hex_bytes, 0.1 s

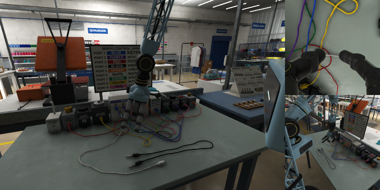R -38 318 644, -17 98 5, -16 2 -99, 24, tips 0 -25 176, 30 122 159, 0 22 178, -30 125 157. Camera 451, 0 30 95, 100 1 0

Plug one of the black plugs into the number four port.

8198F78367CB8016EFD7D800800800800800800800800800800800800
